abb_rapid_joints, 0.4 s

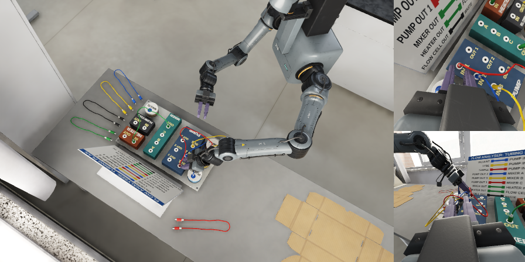R joints 32 -7 -28 89 -41 -18 22, 564 211 924, 39 92 0, 92 -39 9, 20. L joints 102 56 -105 73 -50 11 89, 694 410 857, 55 -24 -80, -40 -92 0, 24. Torso joints 216. Base. Camera 810 874 2249, -14 -40 -91, -97 24 4
T_ROB_R: MoveAbsJ [32.0,-7.1,-28.2,88.7,-40.9,-17.8,21.5], vmax, fine, tool0;
T_ROB_R: g_MoveTo 20.0;
T_ROB_L: MoveAbsJ [102.3,56.0,-105.5,72.6,-49.9,11.1,88.7], vmax, fine, tool0;
T_ROB_L: g_MoveTo 24.1;
Set_torso [216.5];
Set_base [0.0,0.0,0.0];

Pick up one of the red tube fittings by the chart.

T_ROB_R: MoveAbsJ [31.2,-5.8,-34.5,92.1,-34.8,-19.3,8.9], vmax, fine, tool0;
T_ROB_L: MoveAbsJ [113.9,58.5,-105.3,77.1,-58.1,7.8,88.8], vmax, fine, tool0;
T_ROB_L: g_MoveTo 21.1;
Set_torso [215.3];
